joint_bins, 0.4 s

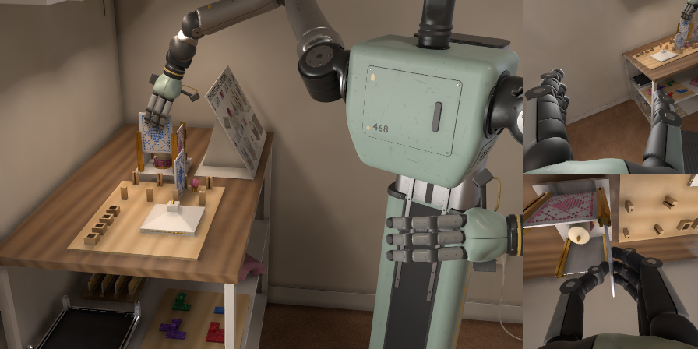R joints 51 140 -86 100 -40 19 32, 110 -790 1011, 27 -26 -93, 83 55 9, 0, tips 0 -9 145, 23 8 147, 0 8 147, -23 8 146. L joints -4 56 15 134 -49 22 136, 441 143 1118, 34 -92 -17, -90 -27 -35, 126, tips 0 76 145, 23 -74 147, 0 -74 147, -23 -74 147. Torso joints 726. Base. Camera 1161 422 1536, -73 -56 -40, -62 79 2

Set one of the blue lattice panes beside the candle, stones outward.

139 114 103 123 141 115 125 0 128 128 128 128 128 128 128 128 128 128 128 128 128 128 128 128 128 128 128 255 128 128 128 128 128 128 128 128 128 128 128 128 128 128 128 128
